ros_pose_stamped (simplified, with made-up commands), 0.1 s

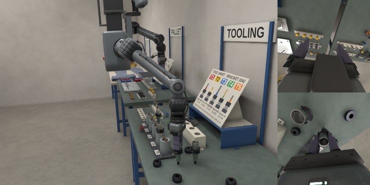R 222 -729 928, 0 0 -100, -61 -80 0, 31. L 428 346 1125, 0 0 -100, 0 -100 0, 94. Base. Camera -89 -1663 1446, 14 96 -25, 99 -16 -5
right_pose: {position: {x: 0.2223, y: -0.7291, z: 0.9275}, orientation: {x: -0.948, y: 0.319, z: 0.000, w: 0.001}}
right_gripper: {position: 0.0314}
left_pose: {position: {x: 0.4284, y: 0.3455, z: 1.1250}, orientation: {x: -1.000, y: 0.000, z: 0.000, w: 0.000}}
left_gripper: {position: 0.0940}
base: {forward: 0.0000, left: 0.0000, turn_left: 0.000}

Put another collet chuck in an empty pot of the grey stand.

right_pose: {position: {x: 0.2216, y: -0.7270, z: 0.9485}, orientation: {x: -0.926, y: 0.377, z: 0.000, w: 0.001}}
right_gripper: {position: 0.0000}
left_pose: {position: {x: 0.4286, y: 0.3448, z: 1.1250}, orientation: {x: -1.000, y: 0.000, z: 0.000, w: 0.000}}
